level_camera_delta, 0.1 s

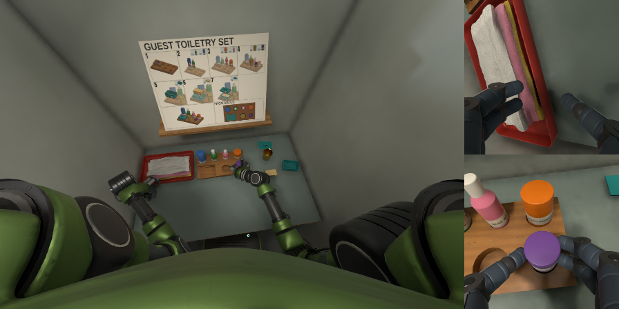R 43 840 407, -7 70 71, 99 -1 11, 32, tips 0 -24 145, 12 25 147, -12 25 146. L -416 817 264, 15 85 51, -24 53 -82, 43, tips 0 31 146, 12 -29 146, -12 -30 147. Base. Head 0 60. Camera 1711, 0 87 50, 100 0 0

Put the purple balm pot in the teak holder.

R500505500501500499485t500511497i500490497m500493499 L500500500500500500501t500500500i500500500m500499500 B500500500 E501500
